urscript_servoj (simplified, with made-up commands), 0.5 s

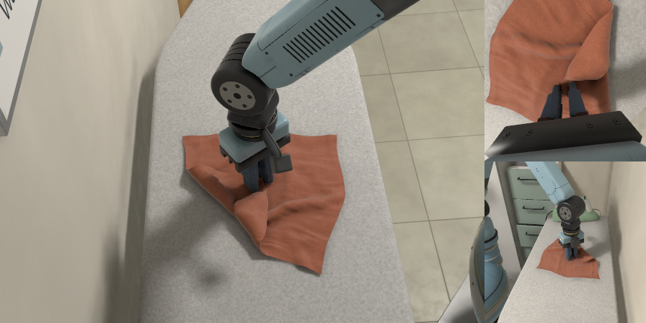R joints 59 27 -11 113 7 41 32, 382 -537 894, -1 0 -100, 96 -28 -1, 18. Camera 857 -122 1704, -46 -43 -77, -62 78 -7
servoj([1.0229, 0.4712, -0.1917, 1.9696, 0.1237, 0.7127, 0.5631])
rq_move(207)

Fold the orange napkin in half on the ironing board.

servoj([1.0205, 0.4737, -0.1921, 1.9646, 0.1236, 0.7154, 0.5657])
rq_move(255)
